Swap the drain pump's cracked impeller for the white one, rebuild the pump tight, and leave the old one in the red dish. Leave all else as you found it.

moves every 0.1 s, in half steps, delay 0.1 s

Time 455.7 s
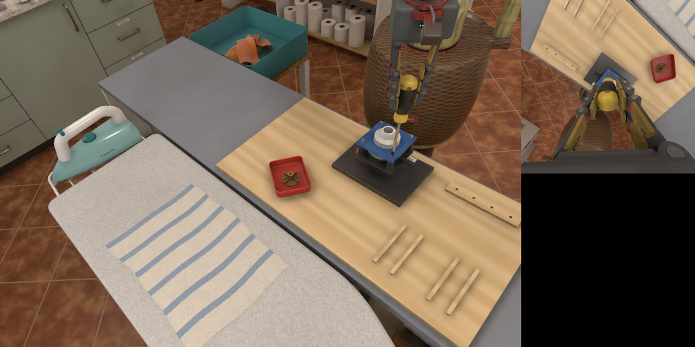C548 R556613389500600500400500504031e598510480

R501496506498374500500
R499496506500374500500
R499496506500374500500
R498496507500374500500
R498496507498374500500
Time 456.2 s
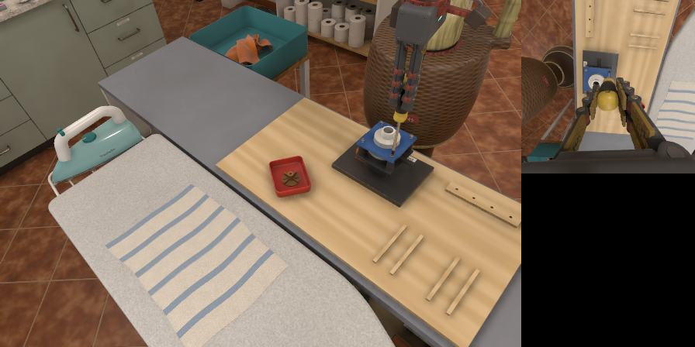C548 R557612390500600499439500420030e599510481

R498496507498374500500
R497496505498374500500
R495498503500374500500
R495498503500376500500
R495498503498376500500
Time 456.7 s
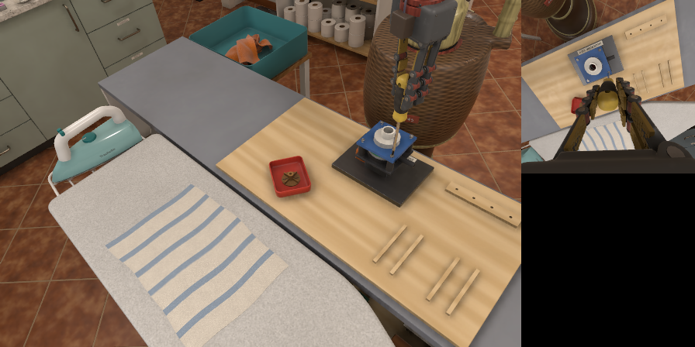C548 R556612390500600499552499415030e598509481

R497496503498374500500
R497496503498374500500
R496496501498374500500
R496496501498374500500
R498496500498374500500
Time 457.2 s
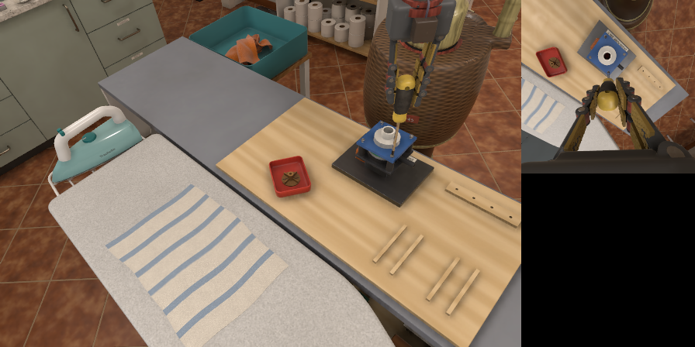C548 R556613390501600499600500506030e598510481

R498496500499374502500
R500496500499374502500
R500496500498374500500
R500498500498382500500
R500502500498422500500
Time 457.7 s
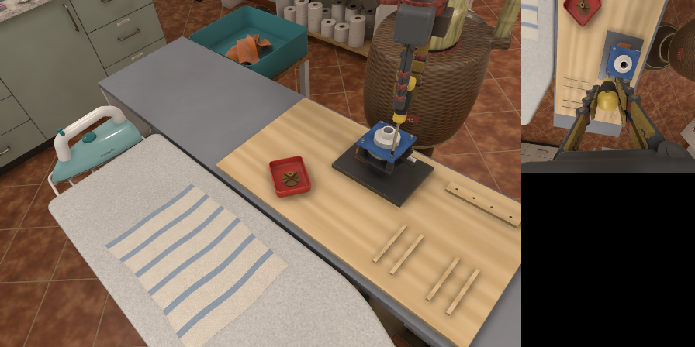C548 R555612390500600500540500592030e598510480

R500506502500466500500
hold
hold
R499500504500550500500
R497500505500598500500
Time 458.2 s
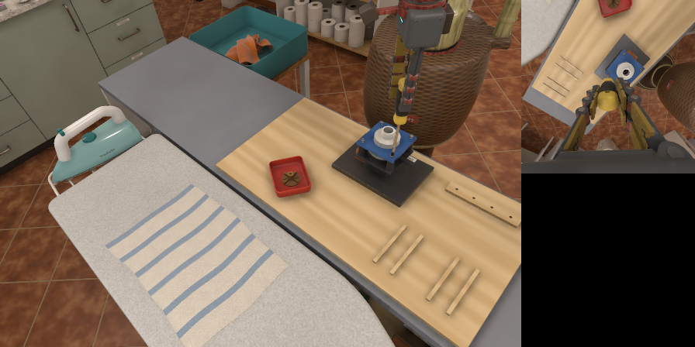C548 R555613389500600500506500600031e598510480

R498500507500626500500
R498500507500628500500
R499500506500628500500
R499500506502628500500
R501500506502628500500
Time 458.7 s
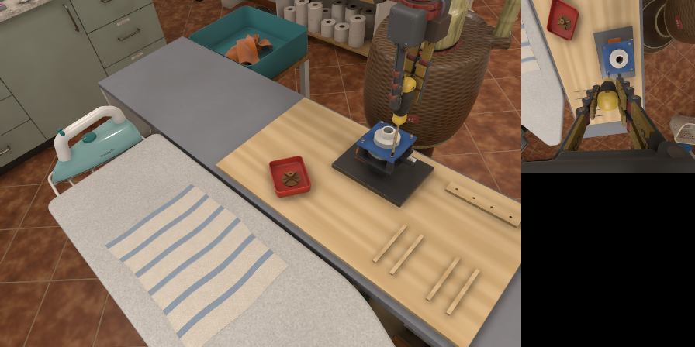C548 R555613390500600499585500552031e598510480

R501500506500628500500
R501500506500628500500
R501500506500628500500
R501500504501628498500
R503500503502626500500
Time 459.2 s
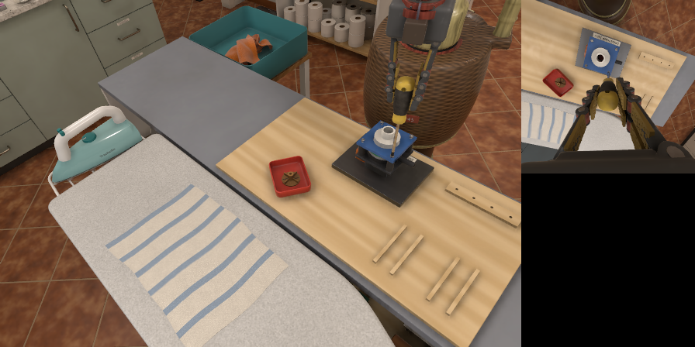C548 R556613390500600499585500448031e598510481

R502500501502626500500
R503500503500626500500
R502500501500628500500
R500500502500628500500
R500500500501626498500
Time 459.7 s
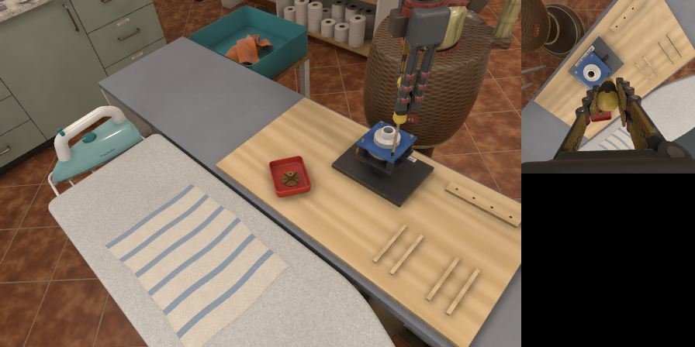C548 R557613390500600499493499400031e599510481

R500500500501626498500
R500500500502626500500
R500500500502626500500
R498500500500626500500
R498500500500620500500
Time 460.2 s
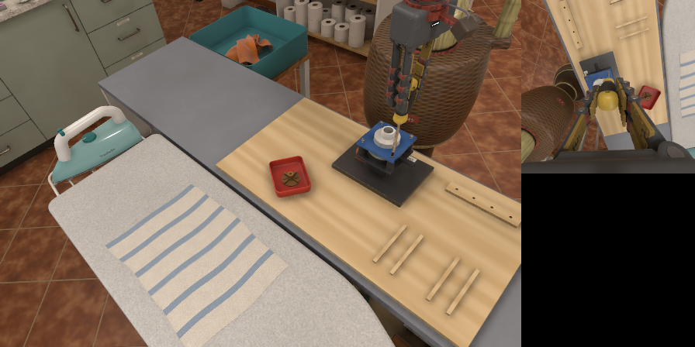C548 R557613389500600499409500459031e598510480

R499496502500580500500
R499492502500526500500
R501490504500458500500
R501490506498406500500
R501494506498380500500
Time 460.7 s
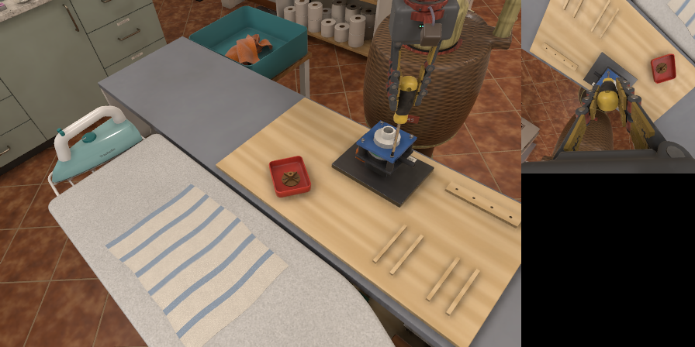C548 R556613389500600500400500504030e598510480

R501496506500374500500
R499498506500374500500
R499498506500374500500
R498496507498374499500
R498496507498374500500
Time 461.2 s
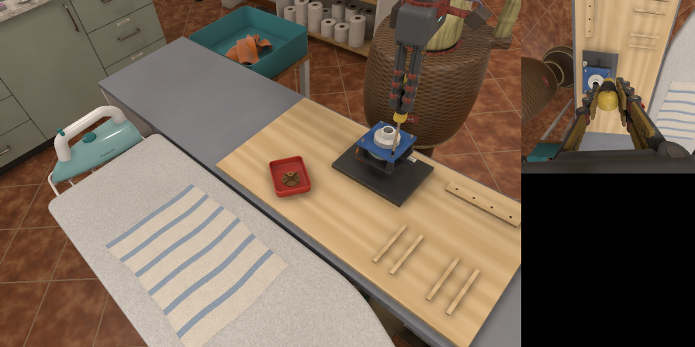C548 R557613390500600500440500420030e599510481

R498496507498374500500
R498498507500374500500
R495496505500374500500
R495496503498374500500
R495496503498374500500
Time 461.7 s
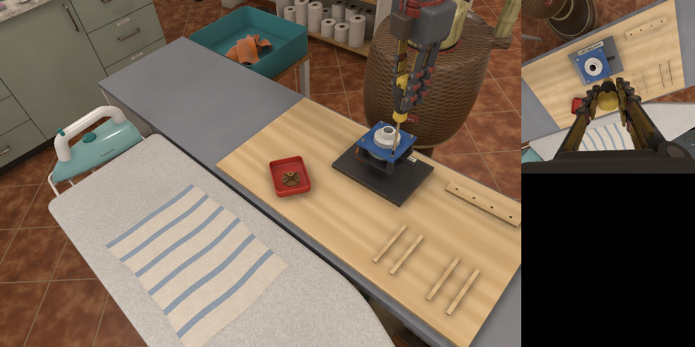C548 R557613391501600500543500410030e598510481

R497496503498376500500
R496496501498376500500
R496496501498374500500
R496498501498374500500
R498498500498374500500
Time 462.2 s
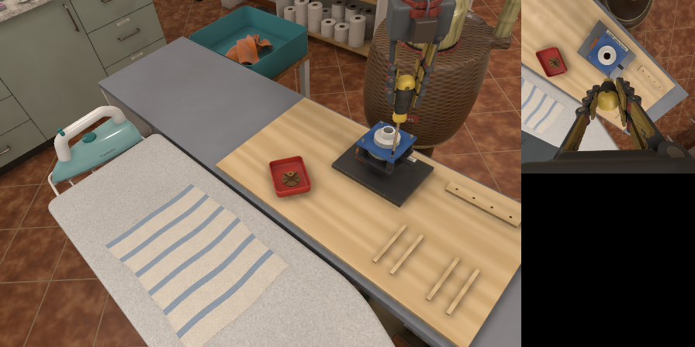C548 R556613390501600500600499507030e598510481

R498496500498374500500
R500496500499374502500
R500496500498374500500
R500496500498382500500
R500500500498422500500
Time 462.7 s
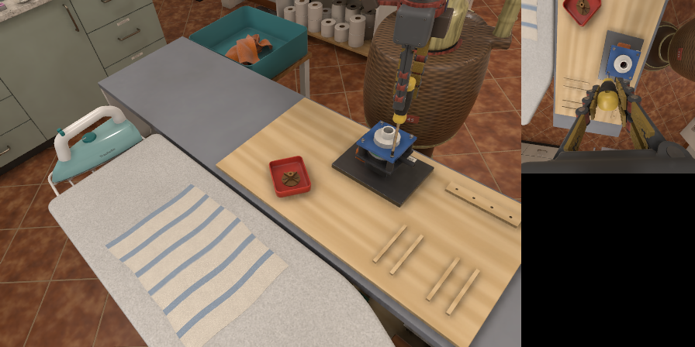C548 R555613390500600500540500592030e598510480

R499506502498466500500
hold
R499500502
hold
hold
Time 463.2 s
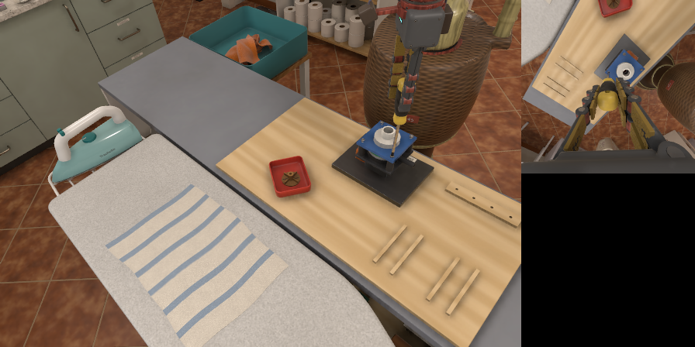C548 R555613389500600499506501600031e598510480

R499500504500550500500
R499500504500598500500
R499500506500626500500
R499500506502628500500
R499500506501628498500
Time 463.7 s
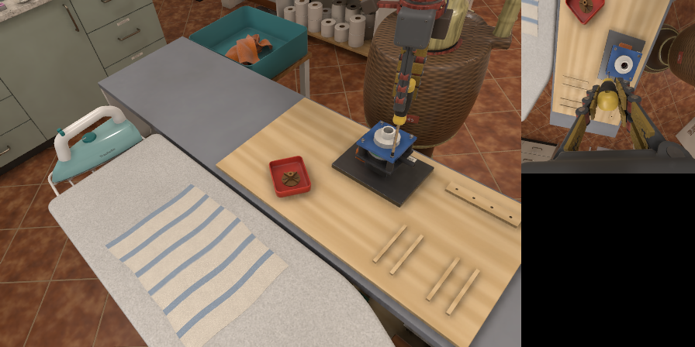C548 R555613390500600499555500583031e598510480

R499500506500628498500
R501500506500628500500
R501500506500628500500
R503500505502628500500
R501500504502628500500
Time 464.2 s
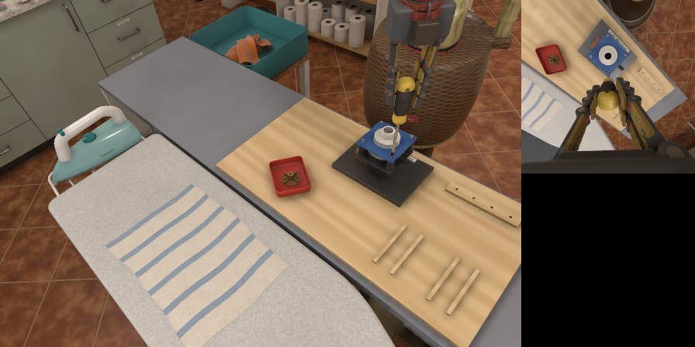C548 R556614390500600499599500489030e598510481

R503500503500626500500
R503500503500626500500
R503500503500628500500
R500500502500628498500
R500500502501626498500
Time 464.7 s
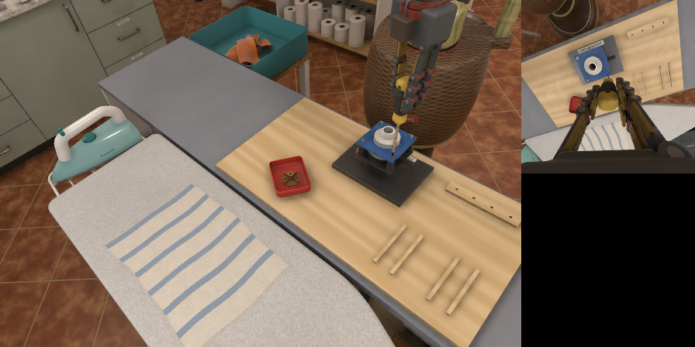C548 R557614390500600499546500411030e598510481

R500500500502626500500
R502500500502626500500
R502500500502628500500
R500500500500628500500
R498500500500626500500
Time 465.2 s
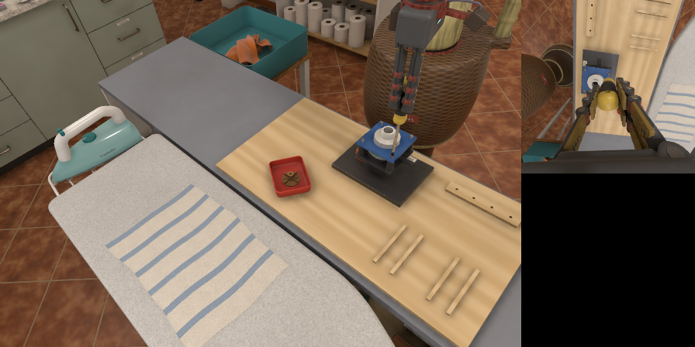C548 R557614389500600500434500425030e598510480

R498500500500626500500
R498500500502618500500
R499496502500578500500
R499490502500526500500
R501490504500458500500
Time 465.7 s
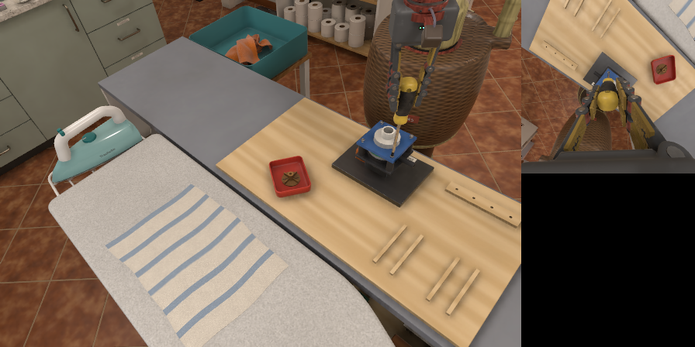C548 R556614389500600500401500513030e598510480

R501492506500408500500
R501496506498380500500
R501496506498374499500
R499496506498374499500
R500498508500374500500
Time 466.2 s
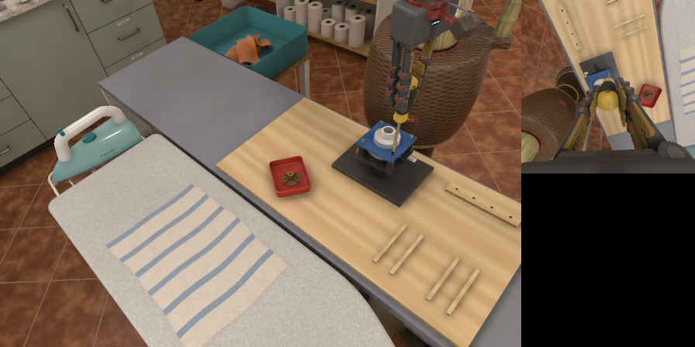C548 R557613389500600499417500444030e598510481

R498496507498374500500
R498496507498374500500
R498496507498374500500
R498498507498374500500
R497496503498374500500
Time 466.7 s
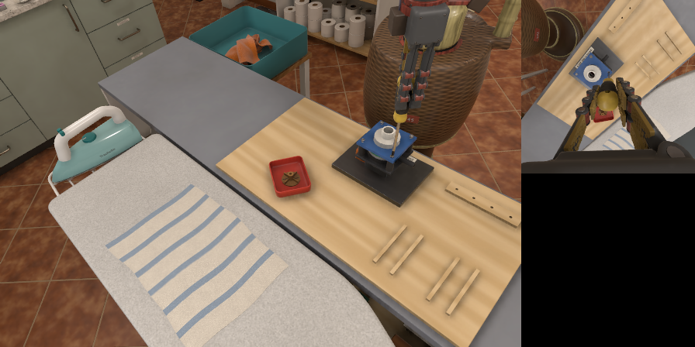C548 R557613390501600499511499401030e599510481

R495496503498374500500
R495496503499374502500
R495498503499374502500
R496496501499374502500
R496496501500374500500
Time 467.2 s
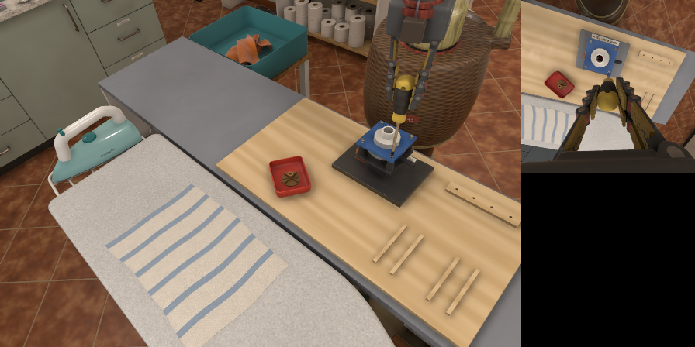C548 R556613390500600499589499454030e598510481

R496496501500374500500
R498498500498374500500
R498496500498374500500
R500496500498374500500
R500496500498374500500
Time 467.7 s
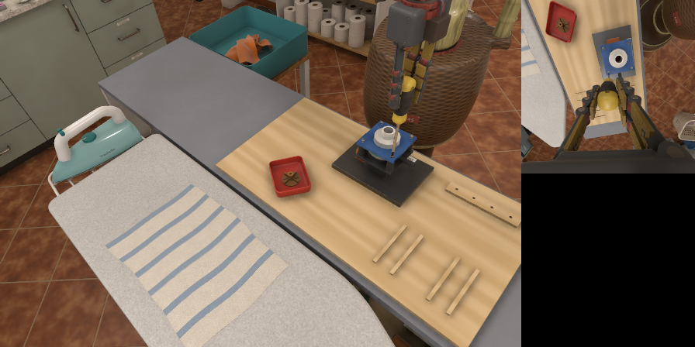C548 R555613390500600500575500566030e598510481

R500498500498382500500
R500500500498424500500
R500504502500468500500
R499504502500494500500
hold
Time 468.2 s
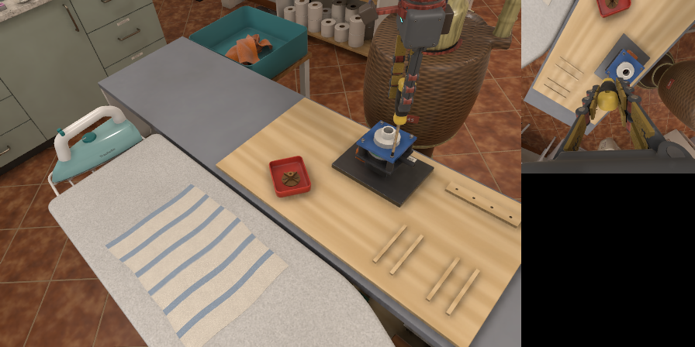C548 R555614389500600500507500600030e598510480

hold
R499500504500546500500
R499500506500592500500
R499500506500620500500
R499500506500622500500
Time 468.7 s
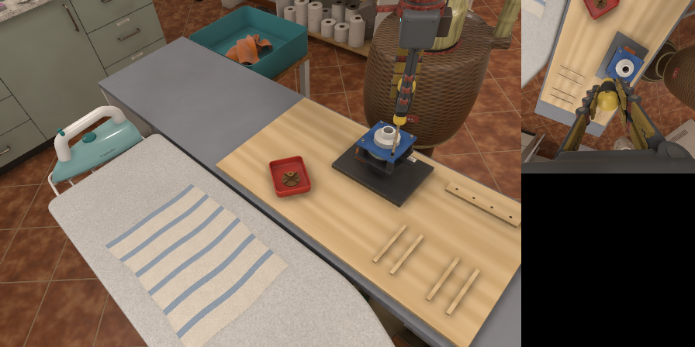C548 R555614389500600500535500594030e598510480

R499500506502622500500
R499500506501622498500
R499500506500622498500
R501500506500622500500
R503500505500620500500
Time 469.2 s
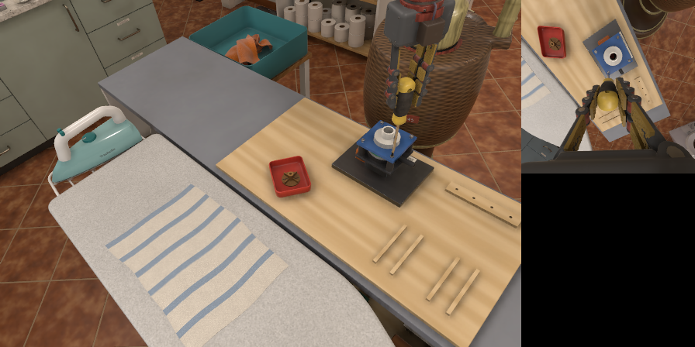C548 R555614390500600499598500518030e598510480

R503500505502620500500
R501500504501620498500
R501500504501622498500
R503500503502622500500
R503500503500622500500
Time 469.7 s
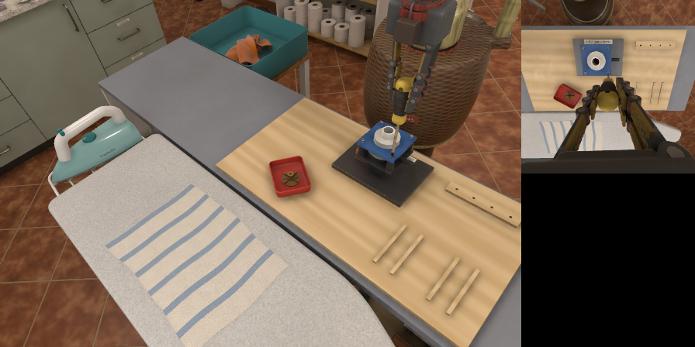C548 R556614390500600499566499424030e598510481

R503500503500620500500
R500500502502622500500
R500500500501622498500
R500500500501620498500
R500500502502608500500
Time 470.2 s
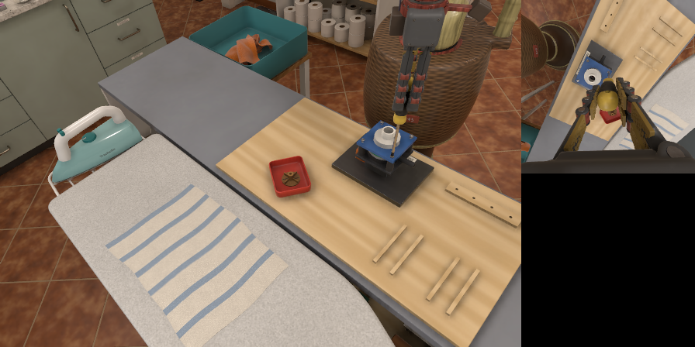C548 R557614390500600499469499405030e598510481

R500500502500592500500
R500500502500568500500
R500500502500548500500
R499500502500536500500
R499500502500532498500
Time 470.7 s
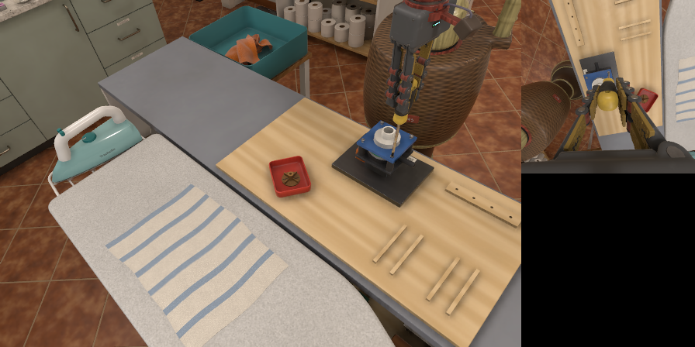C548 R557614389500600499418499443030e598510480

R499500502500532498500
R500500502500532500500
R500500502500532500500
R500500502500532500500
R499500502500534498500
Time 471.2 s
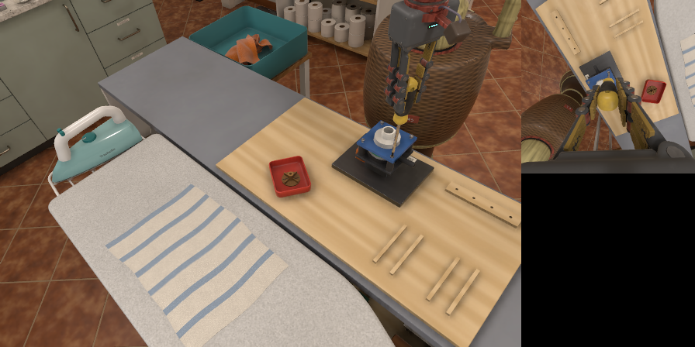C548 R557614389500600499406500465030e598510480

R499500502500534498500
R499500504500534500500
R501500504500532500500
R501500504500522500500
hold
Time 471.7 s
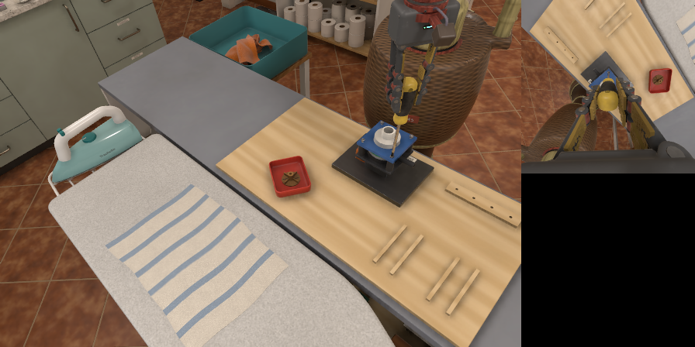C548 R557614389500600499401500489031e598510480

hold
R499498504500492498500
R499496504500480498500
R501490504500480500500
R501486504500482500500
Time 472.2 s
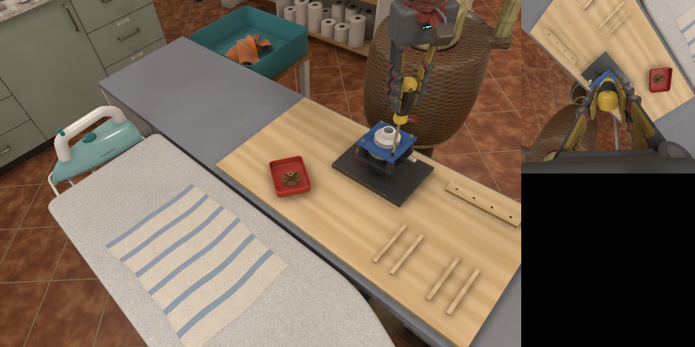C548 R556614389500600499400500490030e598510480

R501476506500450500500
R499472506500406500500
R500470510498380500500
R499472515498374500500
R499472521498374500500
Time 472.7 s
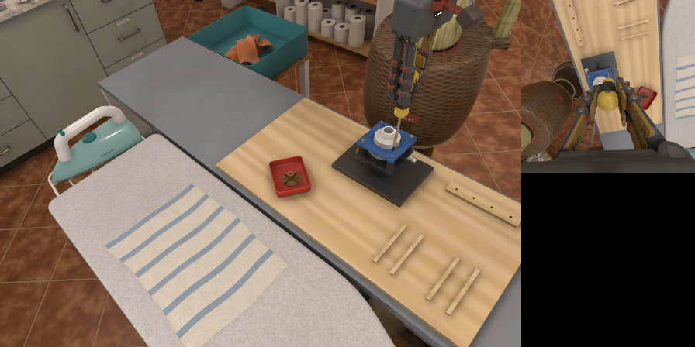C548 R557610390500600500417500445030e599509482

R498472525500374500500
R497476532500374500500
R496482534500374500500
R496486536498374500500
R496488536498374500500
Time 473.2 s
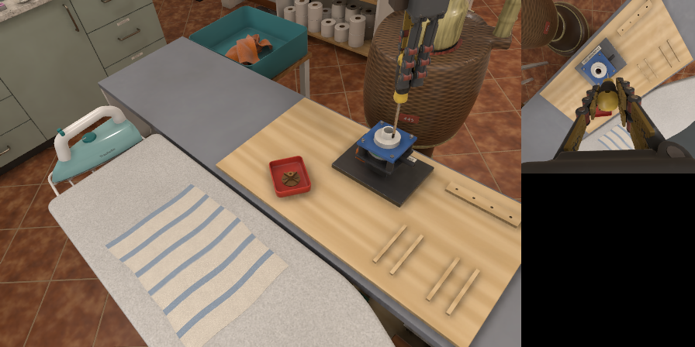C548 R557604395500600499511499401030e601507488

R495492540500372500500
R495492540500372502500
R495496538498374500500
R497496538498374500500
R497500538500374500500
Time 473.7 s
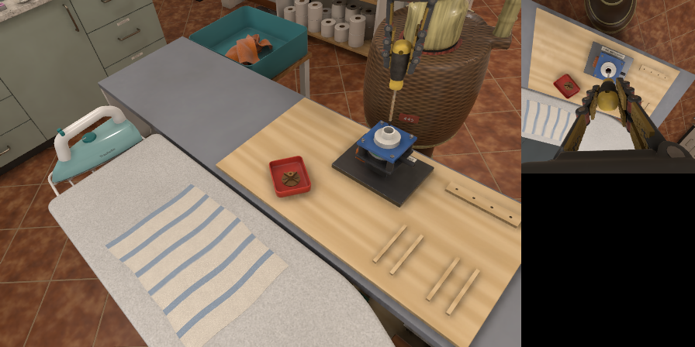C548 R556602405500600499597499474030e603505495

R496502536500374502500
R497504532498374500500
R499506529498372500500
R500506527498372500500
R500508525498374500500
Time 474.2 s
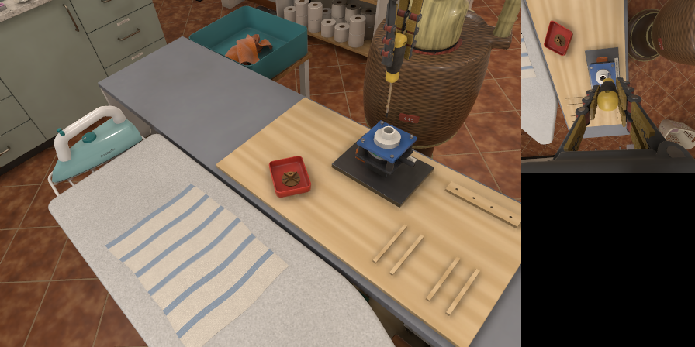C548 R555604413501600499567500574030e606505500

R500510518498374500500
R501510514499374502500
R504512509499374502500
R503512505498382500500
R503508503500422500500
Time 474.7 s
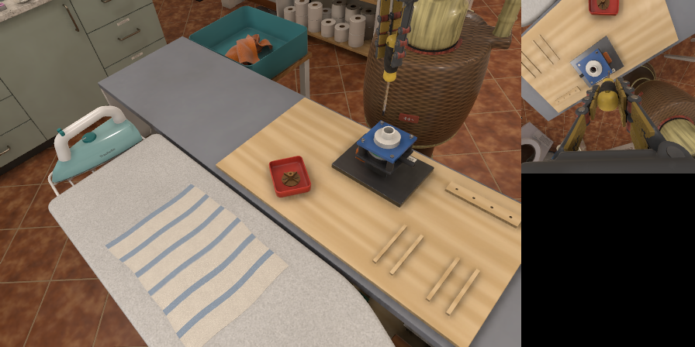C548 R555607416500600499475501597030e607505502

R500502502500466500500
hold
hold
R499496504
hold
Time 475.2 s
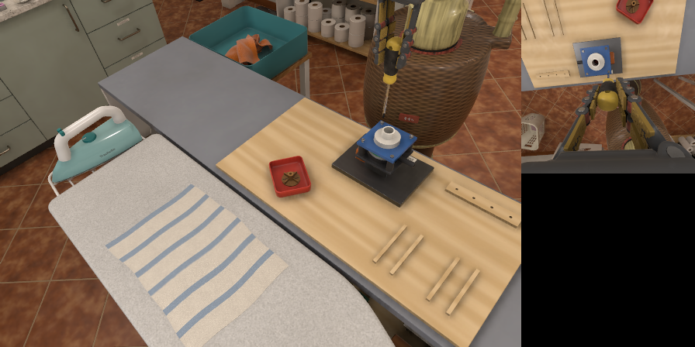C548 R556609416500600500435500576030e607505502

hold
hold
R501496504
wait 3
R500504502
R500512500
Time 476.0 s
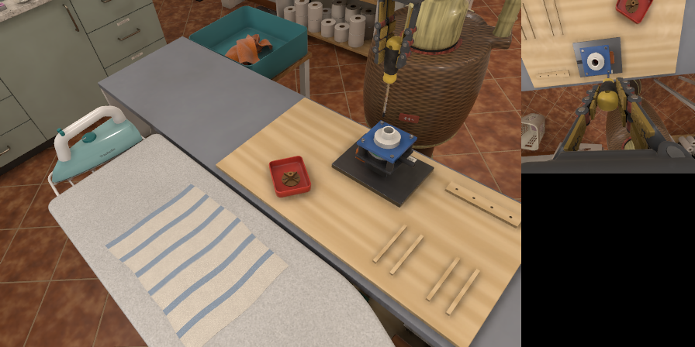C548 R556608417500600500435500576030e607505502

R500516500
R500512502
R501510504
R499508504500508500500
R499506504500548500500
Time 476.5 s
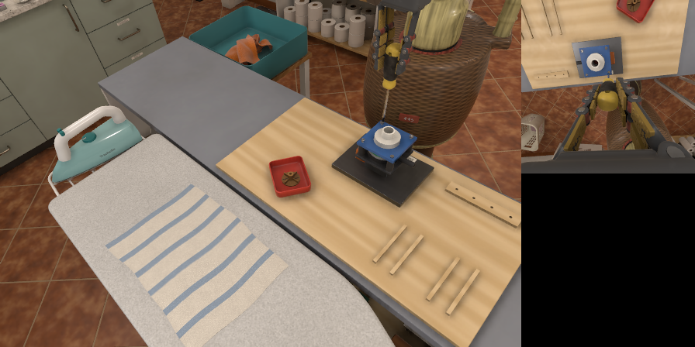C548 R556612416500600500435500576030e606505501

R497504503500594500500
R497502505502620500500
R497502505501626498500
R497500505500626500500
R499500506500626500500
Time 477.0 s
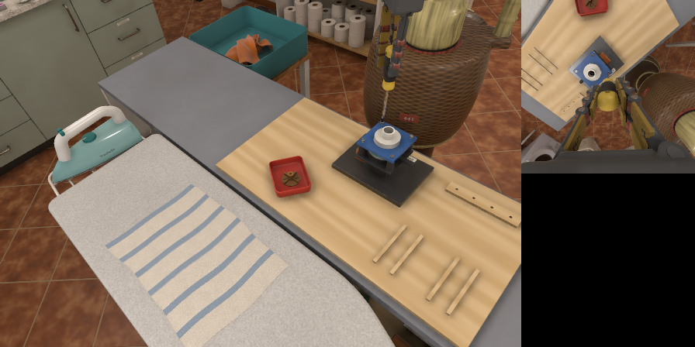C548 R555613417500600500503500600031e606505500

R499500506500628500500
R499500506500620500500
R499500504500578500500
R499500502500534500500
hold
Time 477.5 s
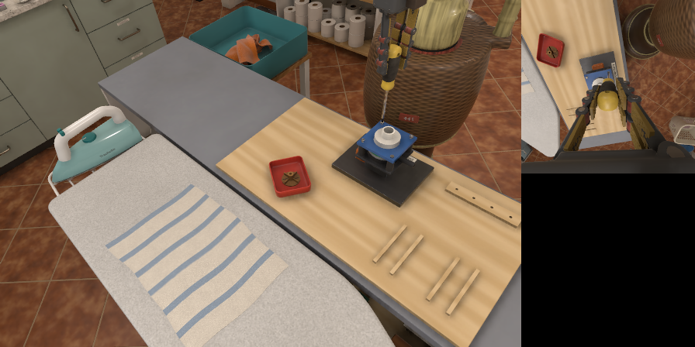C548 R555613418500600500584500554030e606505501

hold
hold
R501500504500548500500
R503502505500596500500
R503502505500624500500
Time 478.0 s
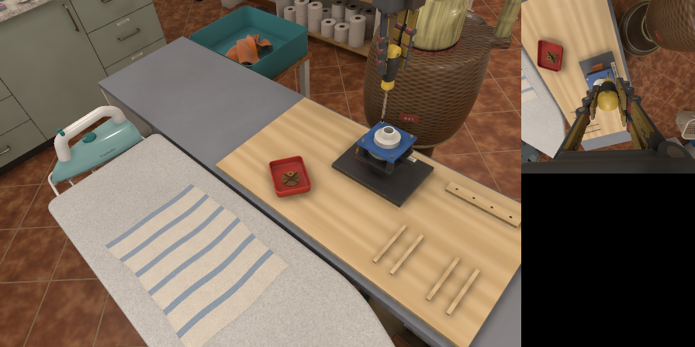C548 R555613418501600500591500542030e606505501

R503502505500626500500
R503502503502626500500
R503502503502626500500
R503502503502628500500
R503502503500628500500
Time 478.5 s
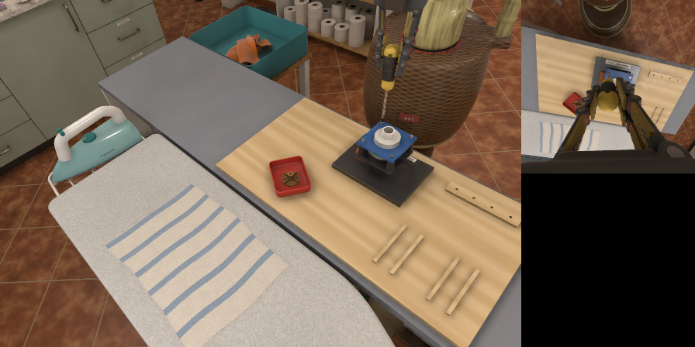C548 R556613418500600500580500440030e606505501

R503502503500626500500
R502502501502626500500
R502502501502628500500
R502502500502628500500
R500502502502628500500
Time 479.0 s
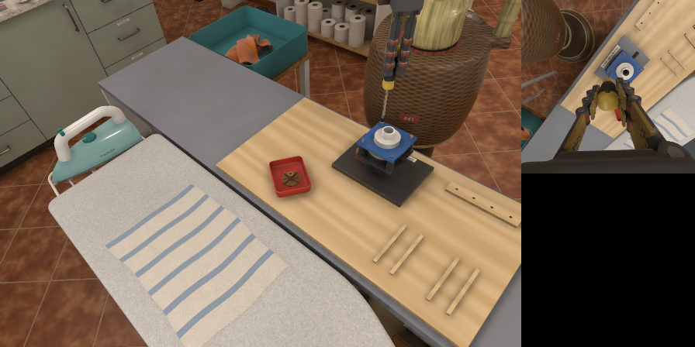C548 R557613418500600500495500400030e606505501

R500502502502626500500
R500502502500626500500
R500502500502626500500
R498502500501628498500
R498500500501620498500
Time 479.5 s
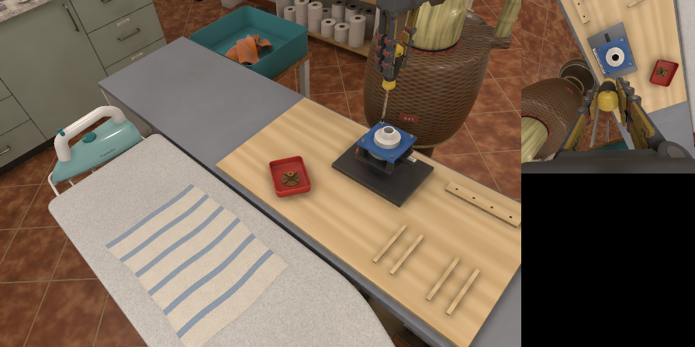C548 R557613417500600499405499469030e606505501

R499496502500580500500
R501492504500526500500
R501490504500458500500
R503492503500406498500
R503496505500380498500
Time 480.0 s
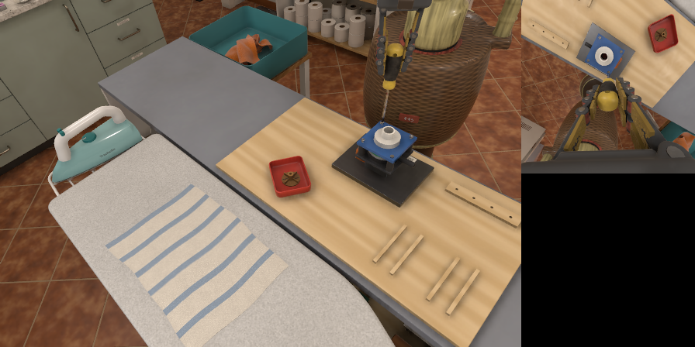C548 R557612417500600500401500514030e606505501

R501498506498376500500
R499496506498376500500
R499496506498374500500
R499496506498374500500
R498498507498374500500
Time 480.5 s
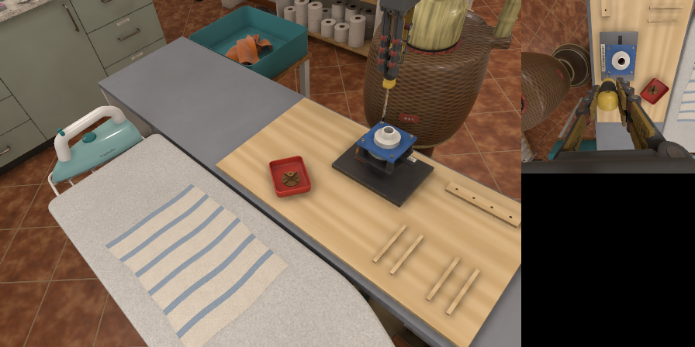C548 R557612417500600500440500420030e607505502

R498498507500374500500
R497496505500374500500
R497496505500374500500
R497496505498374500500
R497496503498374500500
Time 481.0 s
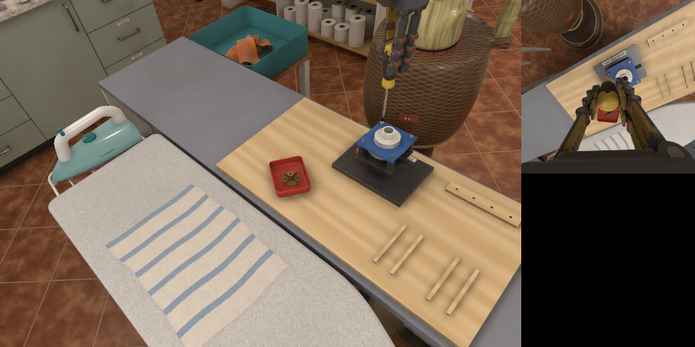C548 R557612418500600500543500410030e607505502

R497496503498374500500
R496498501498374500500
R496498501498374500500
R496496501498374500500
R498496500500374500500
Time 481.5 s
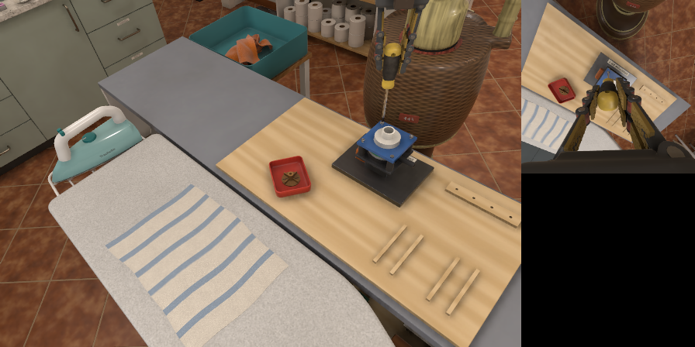C548 R556612418500600500600500497030e606505502

R498496500500374500500
R500498498498374500500
R500496498498374500500
R500498500498382500500
R500502500498422500500
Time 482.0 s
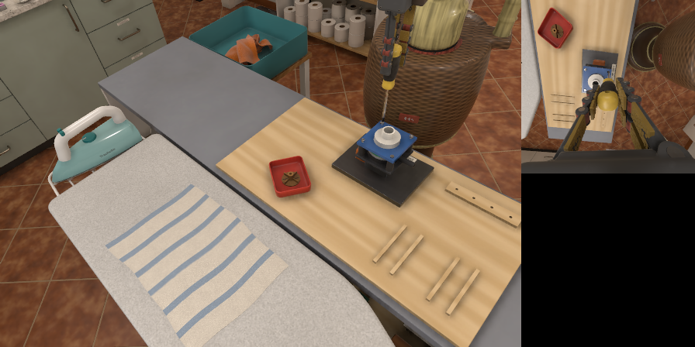C548 R556612417500600500549500587030e606505501

R500506502
R500504502
hold
hold
R499502504500548500500
